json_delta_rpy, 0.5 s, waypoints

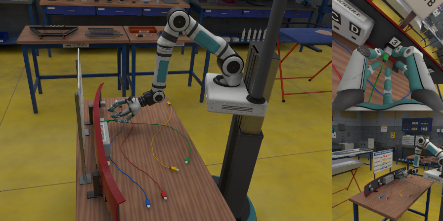R 639 139 108, 86 30 -41, 19 -94 -28, 43, tips 0 -30 147, 28 -9 146, 17 24 146, -17 24 147, -28 -9 147. Base. Camera 311 1441 910, 4 -87 -50, -99 -8 7

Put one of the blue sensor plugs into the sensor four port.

{"arm": {"position": {"x": 3.3, "y": -53.7, "z": 36.3}, "rotation": {"roll": -3.2, "pitch": 9.4, "yaw": -17.9}, "grip": 0.31, "thumb": {"thumb_x": 0.0, "thumb_y": -2.7, "thumb_z": 0.0}, "index": {"index_x": 3.9, "index_y": -1.1, "index_z": 0.0}, "middle": {"middle_x": 2.4, "middle_y": 2.8, "middle_z": 0.0}, "ring": {"ring_x": -2.1, "ring_y": 2.6, "ring_z": -0.1}, "little": {"little_x": -3.4, "little_y": -1.3, "little_z": -0.4}}, "base": {"forward": -0.3, "left": -0.1, "turn_left": 0.0}}
